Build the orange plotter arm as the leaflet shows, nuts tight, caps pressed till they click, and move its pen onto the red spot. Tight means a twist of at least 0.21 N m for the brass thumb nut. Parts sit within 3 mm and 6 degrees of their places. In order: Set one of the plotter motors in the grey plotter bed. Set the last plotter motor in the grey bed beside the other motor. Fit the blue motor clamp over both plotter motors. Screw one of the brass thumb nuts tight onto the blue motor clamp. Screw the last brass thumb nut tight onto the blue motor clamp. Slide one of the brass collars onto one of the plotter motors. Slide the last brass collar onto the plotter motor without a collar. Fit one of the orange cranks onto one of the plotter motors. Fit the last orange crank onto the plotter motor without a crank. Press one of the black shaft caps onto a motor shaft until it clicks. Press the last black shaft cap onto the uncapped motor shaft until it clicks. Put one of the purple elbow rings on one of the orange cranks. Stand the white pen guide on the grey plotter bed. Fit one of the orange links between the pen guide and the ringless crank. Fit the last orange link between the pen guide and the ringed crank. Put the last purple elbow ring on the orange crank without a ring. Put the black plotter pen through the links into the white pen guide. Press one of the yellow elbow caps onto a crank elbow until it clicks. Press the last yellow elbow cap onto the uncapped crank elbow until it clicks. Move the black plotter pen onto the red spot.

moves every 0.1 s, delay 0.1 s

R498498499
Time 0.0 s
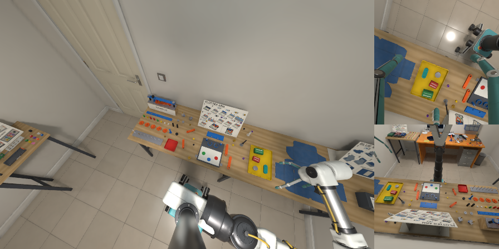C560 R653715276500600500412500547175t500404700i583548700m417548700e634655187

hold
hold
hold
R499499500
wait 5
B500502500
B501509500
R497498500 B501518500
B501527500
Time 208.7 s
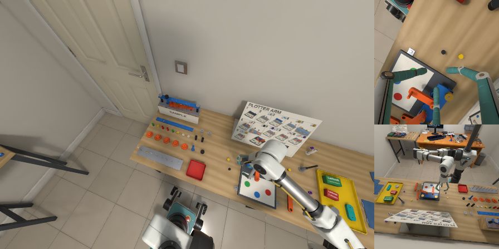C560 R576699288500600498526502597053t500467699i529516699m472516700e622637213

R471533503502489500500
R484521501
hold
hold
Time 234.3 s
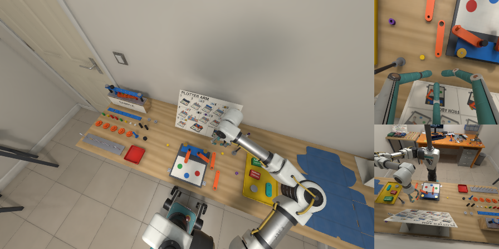C560 R548694327500600500422500563027t500481699i517510699m483510699e601632253

hold
hold
B501496500
B503486500
B505478500
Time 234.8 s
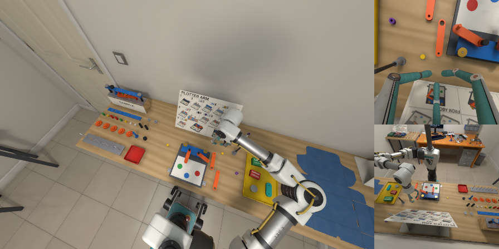C560 R548694327500600500422500563027t500481699i517510699m483510699e602632253

B505478500
hold
hold
hold
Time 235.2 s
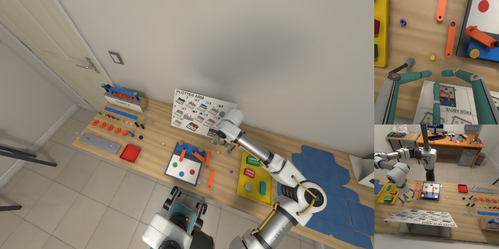C560 R548694327500600501422499563027t500481699i517510699m483510699e600632253

hold
hold
R501499498500501500500
hold
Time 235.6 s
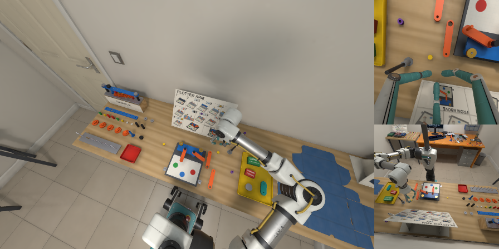C560 R548694327500600500422500563027t500481699i517510699m483510699e601632253

hold
hold
hold
R500498500
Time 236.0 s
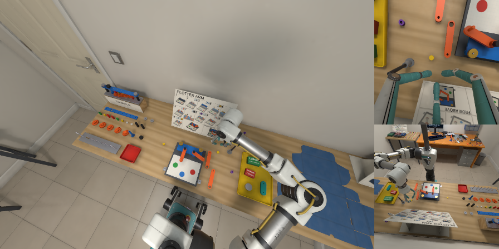C560 R548694327500600500423500563027t500481699i517510699m483510699e601632253

R508492504500501500500
R520487510500503500500
R537485519500505500500
R552487526500507500500
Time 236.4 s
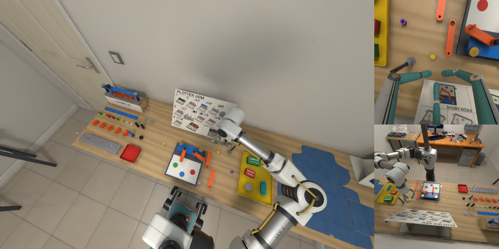C560 R551692328500600500423500564027t500481699i517510699m483510699e601632253

R565491532500509500500e499502502
R574495536500509499500e496503505
R578498538500509499500e490504513
R579502539501509499500e485506520
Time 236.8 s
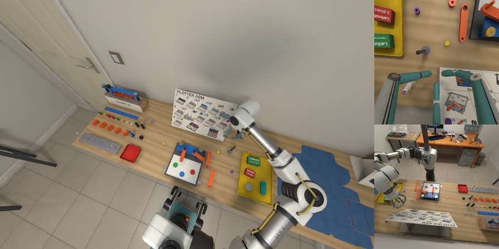C560 R570689338499600500429500571027t500481699i517510699m483510699e601632253

R577511538501510499500
R573523535501510499500
R559537528501510498500
R544546521501509498500
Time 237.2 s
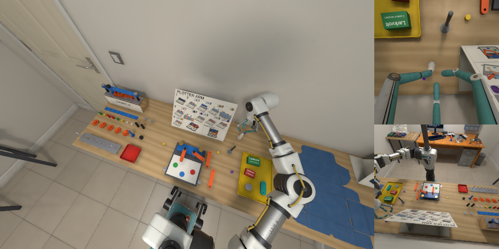C560 R595692351499600499437500578027t500481699i517510699m483510699e595635260

R527544513501508498500
R516537507501506498500
R507523503
R502512501
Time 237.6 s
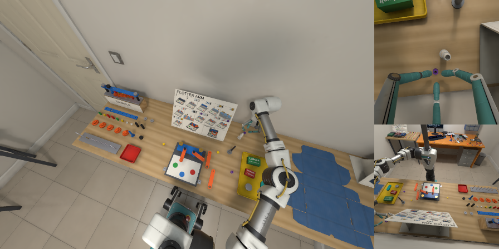C560 R607708356499600500445500584027t500481699i517510699m483510699e591644265

hold
R498500499
R498499499500500500500
hold
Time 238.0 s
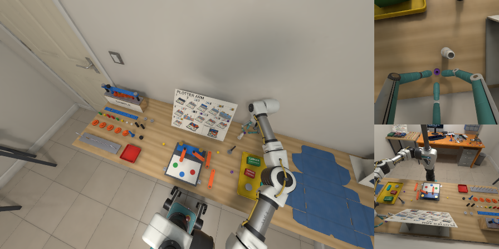C560 R608710357500600500446500584027t500481699i517510699m483510699e591644265

hold
hold
R497508498
R497517498e499508502
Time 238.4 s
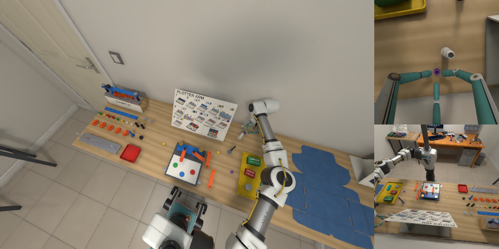C560 R608710357500600500446500584027t500481699i517510699m483510699e591644266

R497523498e500511502
R498522499
R497515498
hold
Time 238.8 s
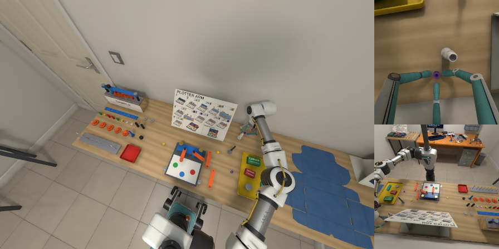C560 R608716357500600500446500584027t500481699i517510699m483510699e592647265

hold
R499499499
hold
hold
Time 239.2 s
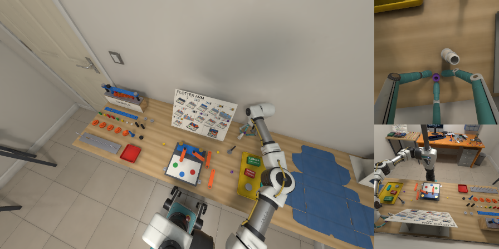C560 R607718357500600500446500584027t500481699i517510699m483510699e592648265

hold
hold
hold
R498497498
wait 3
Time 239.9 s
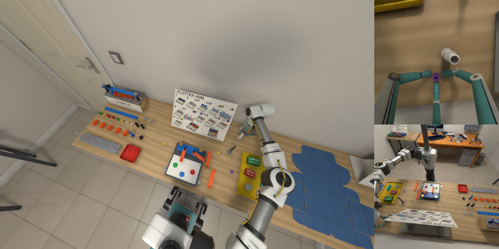C560 R607718357500600500446500584027t500481699i517510699m483510699e592648265

hold
Rt500504500i497498500m504498500
hold
Rt500504500i497498500m504498500
Rt500504500i497498500m504498500
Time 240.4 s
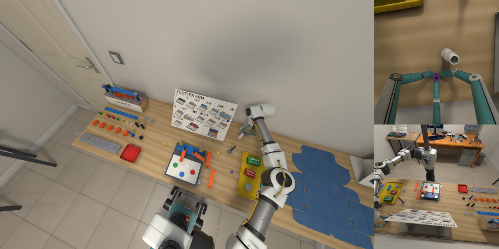C560 R607718357500600500446500584020t500484699i514508699m486508699e592648265

Rt500504500i497498500m504498500
Rt500504500i497498500m504498500
Rt500501500i499500500m501499500
Rt500505498i493496498m508495497
Rt500510496i487492495m514491494
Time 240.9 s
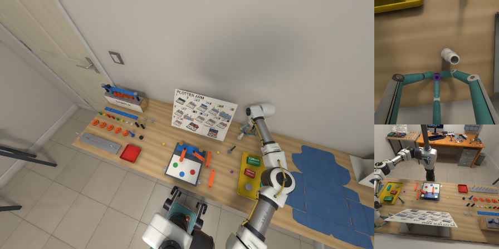C560 R607718357500600500446500584015t500487700i512507700m488507700e592648265

Rt500513495i483490493m518489492
hold
Ri484492493
R498497498
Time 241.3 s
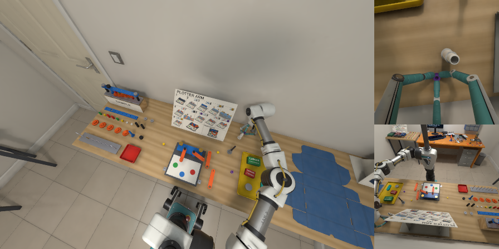C560 R607718357500600500446500584012t500489698i511506699m489507700e592648265

R497487498
R496473497
R492456495500498500500
R486445491500496500500
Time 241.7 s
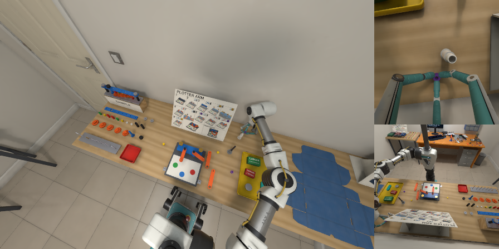C560 R607713356500600500446500584012t500489698i511506699m489507700e592646264

R473440483500494500500e508470488
R459443474499494500500e514469479
R444456465499493500500
R434472458499493500500
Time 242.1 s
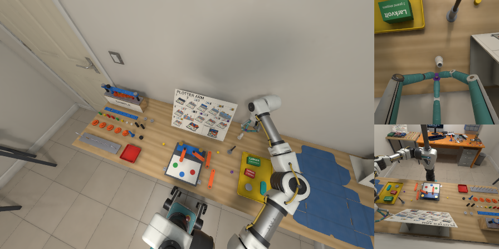C560 R598695351500600500441500581012t500489698i511506699m489507700e595637260

R429486455499493500500i484493494m518488492
R426492453499494500500e517495478
R425495453500494501500e512495484
R424496453499493501500e508494487
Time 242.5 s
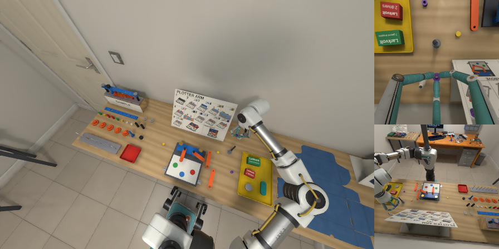C560 R576690337501600500435501576012t500489698i510506699m488506700e603633251

R424497453499493501500e503493493
R424496453499493501500
R424497453499493501500
R426497455499493501500
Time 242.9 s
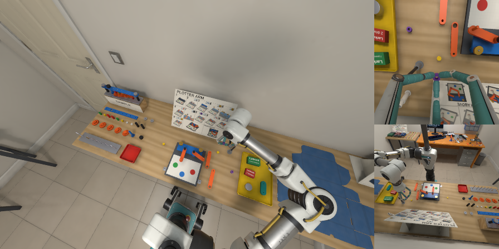C560 R552689322501600501429500571012t500489698i510506699m488506700e604630248

R432497459499493501500t500511496i485493494m518490492e489492510
R441497463499494501500e489490509
R453497471499495501500
R464498477499496501500
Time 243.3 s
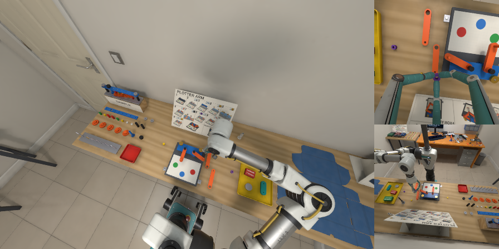C560 R531688309501600501424500565012t500489698i510506699m488507700e601626251

R478499486
hold
hold
hold
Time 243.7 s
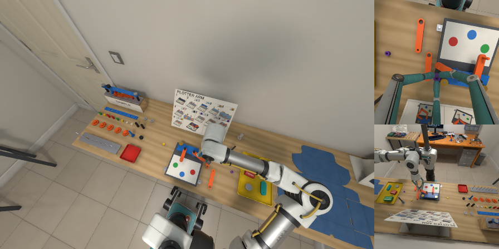C560 R525688304500600500423500563012t500489698i510506699m488507700e599625252

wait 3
R499499501
hold
hold
Rt499510497i484494494m519490492
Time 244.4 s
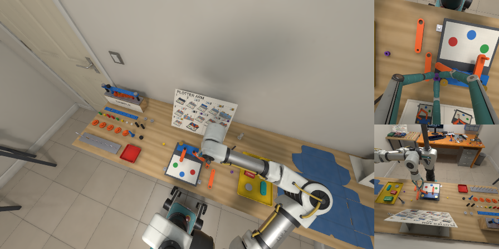C560 R524688305500600500423500563012t500489698i510506699m488507700e599625253

hold
hold
R496505495
R493512490
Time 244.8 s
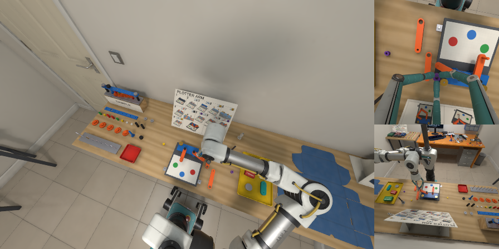C560 R524688305500600500423500563012t500489698i510506699m489507700e599625253

R493517489
R494516492
R496511495
R498506498
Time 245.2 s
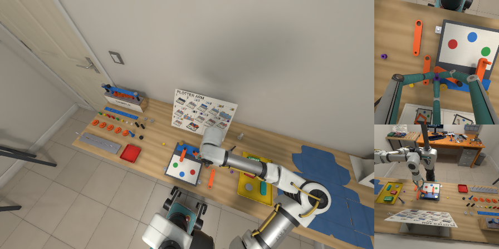C560 R523693302500600500422500563012t500489698i510506699m489507700e599627253

hold
hold
hold
hold
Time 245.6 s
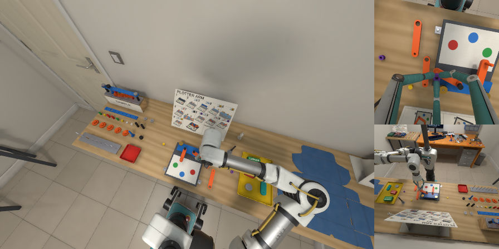C560 R523694302500600500423500563012t500489698i510506699m489507700e600628253

R499501499
R499503499
R499505499t499510497i485494494m520490491
R499505500
R498506500
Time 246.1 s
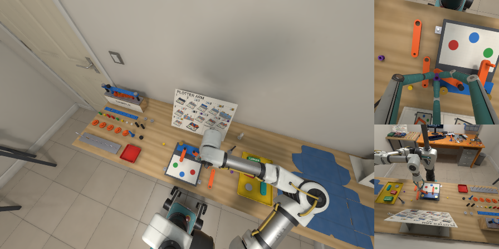C560 R523696301500600500422500563012t500489699i510506699m489507699e600628253

R498506500
R498506500
R499506500
R499506499
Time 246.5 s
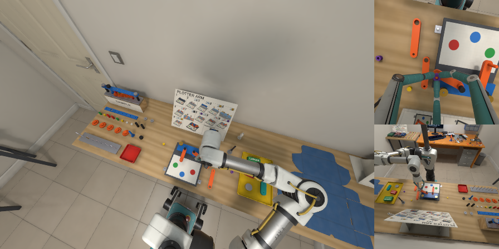C560 R523698302500600500423500563012t500489699i510506699m489507699e600629253

R499506499
R499506499
R499505500
R499505500
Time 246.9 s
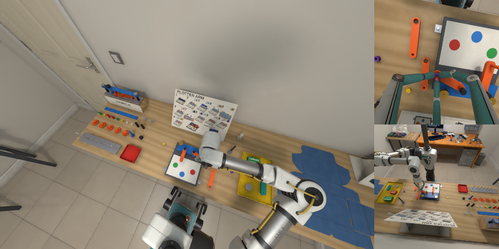C560 R523700302500600500423500563012t500489699i510506699m489507699e600631254

R499505500
R498504499
hold
hold
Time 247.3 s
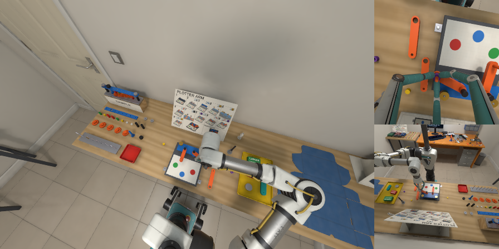C560 R523702302500600500423500563012t500489699i510506699m489507699e600632254

hold
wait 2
R499499500t499507498i489496496m515492494
Rt500502499i496498499m505497498
R499498500t500499500i501500500m499500500
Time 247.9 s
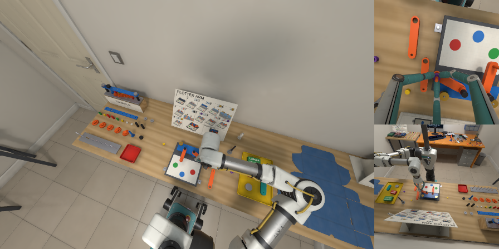C560 R523702302500600500423500563013t500488699i511507699m489507699e600632254

Rt500499500i501501500m499501500
Rt500498500i501501500m499501500
Rt500498500i502501500m499501500
Rt500494500i505503500m495503500
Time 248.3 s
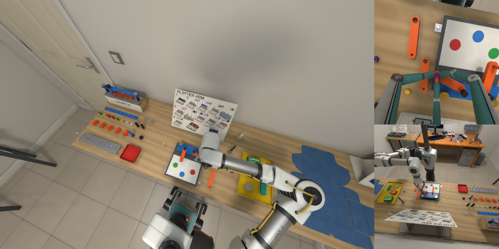C560 R523702302500600500423500563017t500486699i513507699m487508700e600632254

hold
Rt500496501m497502500
Rt500498501
R499493500i501500500
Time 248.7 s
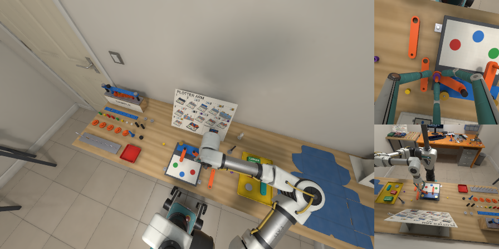C560 R523702302500600500423500563028t500480699i517510699m482511700e600632254

R501482500t500499500
R506468504e501483492
R514456509
R527453518
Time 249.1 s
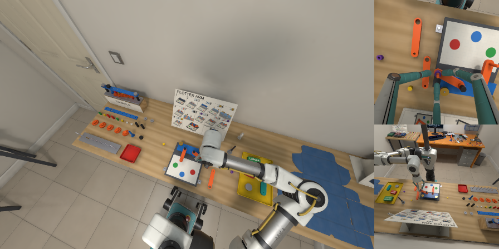C560 R524696302500600500423500563029t500479700i518510699m482511700e600630253

R543459528500499500500
R557473536
R566487541e512509489
R570498543501499499500e511513492
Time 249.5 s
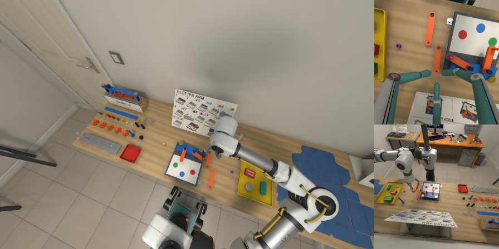C560 R538684312499600500422500563029t500479700i518510699m482511700e602626249

R571504544e508514496
R571507544501499499500e504515502
R572508545e501515505
R571509544e497513509
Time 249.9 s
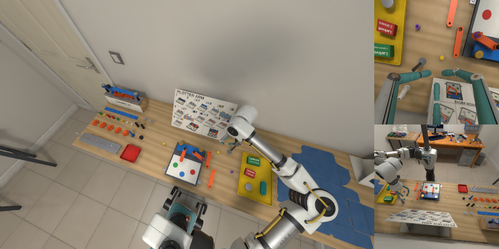C560 R561685326499600500421500562029t500479700i518510699m482511700e605630247

R570510543501499499500e493512514
R565512540e489510519
R557516536501499498500
R546518529
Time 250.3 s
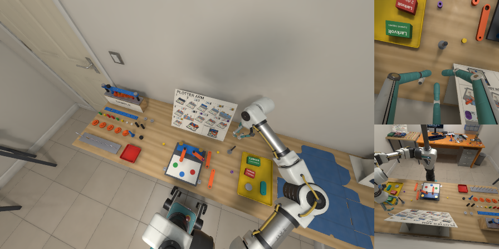C560 R584689340499600499421499561029t500479700i518510699m482511700e603633251

R533519521
R520515513
R510509507
hold
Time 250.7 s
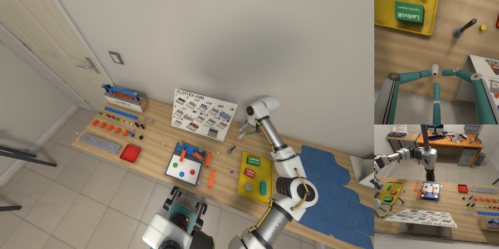C560 R595695347500600500421500561029t500479700i518510699m482511700e600637256

hold
hold
hold
R498508499500499500500
R499517499
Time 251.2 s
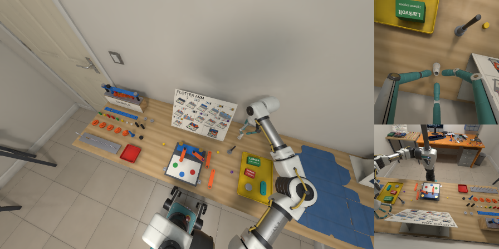C560 R595696348500600500421500561029t500479700i518510699m482511700e600637256

R499527499
R499532499
R499529499
R498524499e501511502
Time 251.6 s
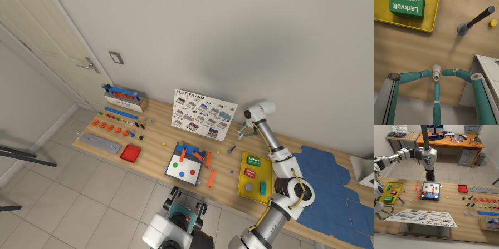C560 R596704347500600500420500560029t500479700i518510699m482511700e601641255

R499514499
R498507499
hold
hold
